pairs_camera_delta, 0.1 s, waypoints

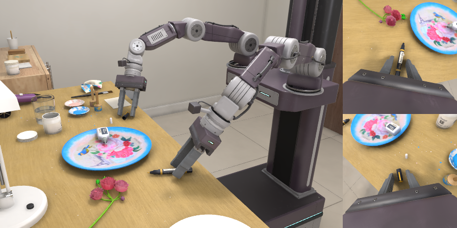R -172 -3 1254, -13 97 -18, -97 -9 22, 40. L 16 147 900, -59 77 26, -11 -39 91, 41. Camera 1261, -1 -92 -40

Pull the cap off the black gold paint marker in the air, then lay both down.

R: position x=+0 y=-18 z=-8 rotation rx=-0.2 ry=-0.2 rz=+0.2 grip=+3 | L: position x=+0 y=-18 z=-8 rotation rx=-0.2 ry=+0.2 rz=-0.3 grip=+3
